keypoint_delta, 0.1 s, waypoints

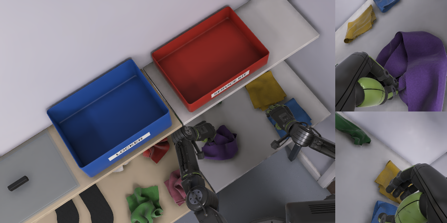R 255 1850 684, -10 97 22, -45 -24 86, 37, tips 15 21 125, 21 73 126, 4 73 125, -12 73 122, -28 75 109. L -15 1913 628, 0 100 -1, -84 0 -54, 0, tips 15 -48 124, 23 -53 127, 3 -45 124, -12 -46 122, -28 -49 110. Base. Camera 1932, -9 92 37, 100 10 0

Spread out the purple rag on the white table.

R500500500498499504502501496t500501500i500500500m500500500r500500500 L502490497499500500499500501t505464479i495527487m503508495r500499500l500499500 B500500500
